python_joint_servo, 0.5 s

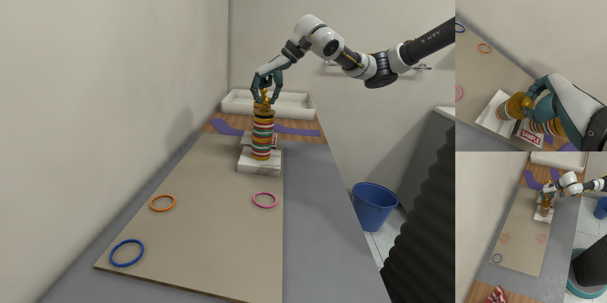R joints 5 52 115 32 -82 41, 452 -450 255, 0 1 -100, 92 -39 0, 23, tips 16 27 124, 24 66 125, 6 65 125, -10 41 57, -22 41 52. Torso joints 447. Base. Camera 733 240 438, -20 -87 -45, -98 21 2
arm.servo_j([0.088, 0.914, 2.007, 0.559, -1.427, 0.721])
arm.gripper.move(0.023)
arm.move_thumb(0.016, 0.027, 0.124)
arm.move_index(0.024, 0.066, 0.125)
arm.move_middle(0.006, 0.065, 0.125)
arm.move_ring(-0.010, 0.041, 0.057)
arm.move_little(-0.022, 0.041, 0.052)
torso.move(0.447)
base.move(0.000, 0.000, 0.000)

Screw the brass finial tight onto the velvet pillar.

arm.servo_j([0.296, 0.548, 1.901, 0.033, -1.797, 0.905])
arm.gripper.move(0.024)
arm.move_thumb(0.016, 0.026, 0.124)
arm.move_index(0.023, 0.067, 0.125)
arm.move_middle(0.006, 0.067, 0.125)
arm.move_little(-0.022, 0.041, 0.053)
